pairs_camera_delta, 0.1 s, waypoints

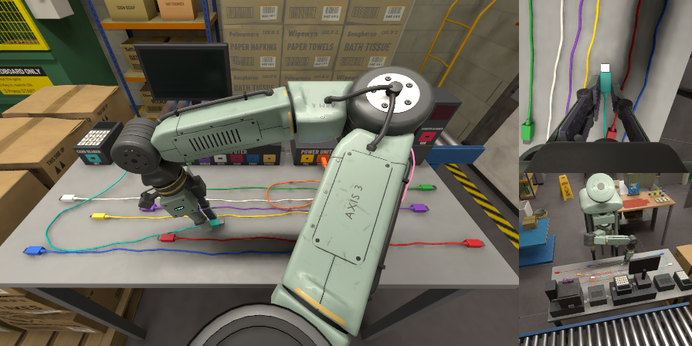R -129 116 534, 25 65 72, 19 70 -69, 16. Base. Head 0 45. Camera 496, 0 -71 -71

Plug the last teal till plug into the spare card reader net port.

position x=-18 y=-42 z=-34 rotation rx=+0.0 ry=-0.1 rz=+0.1 grip=-16 | base forward=+0 left=+0 turn_left=+0.0 | head pan=+0.2 tilt=-0.3
